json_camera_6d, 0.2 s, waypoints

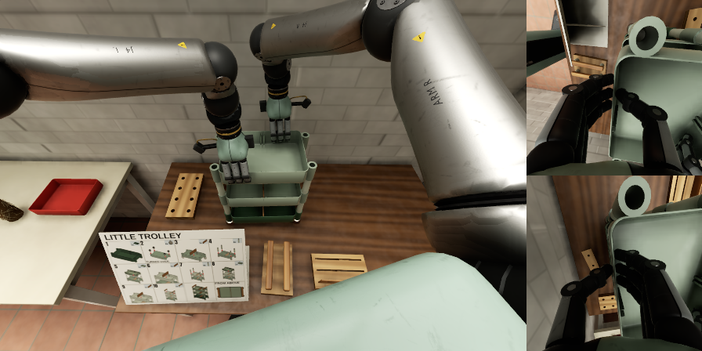R 59 -137 706, 10 70 71, 0 71 -70, 1, tips 0 -10 144, 23 8 147, 0 8 147, -23 8 147. L -65 1 588, 10 70 71, -1 -71 70, 1, tips 0 11 144, 23 -8 146, 0 -8 146, -23 -7 147. Base. Camera 830, 0 -61 -79
{"right": {"position": [0.059, -0.137, 0.706], "rotation": [0.995, -0.072, -0.068, 0.003, 0.714, -0.700], "gripper": 0.001, "thumb": [0.000, -0.010, 0.144], "index": [0.023, 0.008, 0.147], "middle": [0.000, 0.008, 0.147], "ring": [-0.023, 0.008, 0.147]}, "left": {"position": [-0.065, 0.001, 0.588], "rotation": [-0.995, 0.079, 0.062, -0.013, -0.712, 0.702], "gripper": 0.001, "thumb": [0.000, 0.011, 0.144], "index": [0.023, -0.008, 0.146], "middle": [0.000, -0.008, 0.146], "ring": [-0.023, -0.007, 0.147]}, "base": [0.000, 0.000, 0.000]}

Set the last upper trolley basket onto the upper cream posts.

{"right": {"position": [0.059, -0.136, 0.706], "rotation": [0.995, -0.072, -0.068, 0.004, 0.714, -0.700], "gripper": 0.007, "thumb": [0.000, -0.014, 0.144], "index": [0.023, 0.013, 0.146], "middle": [0.000, 0.013, 0.146], "ring": [-0.023, 0.012, 0.146]}, "left": {"position": [-0.065, 0.001, 0.587], "rotation": [-0.995, 0.079, 0.062, -0.012, -0.712, 0.702], "gripper": 0.007, "thumb": [0.000, 0.015, 0.144], "index": [0.023, -0.013, 0.146], "middle": [0.000, -0.013, 0.146], "ring": [-0.023, -0.012, 0.147]}, "base": [0.000, 0.000, 0.000]}
